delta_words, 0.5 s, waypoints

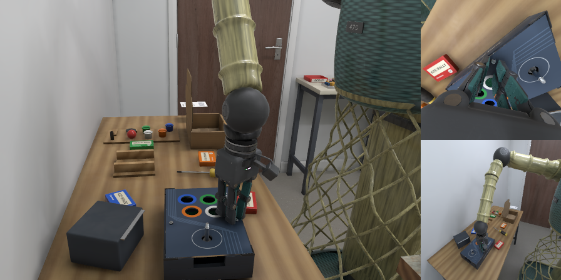R 59 414 611, -6 100 6, -75 -1 -67, 17. Base. Camera 495, 1 38 92, 100 -3 0

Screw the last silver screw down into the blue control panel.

R left 6 up 2 near 10 tipaway 1 ccw 42 B500500500
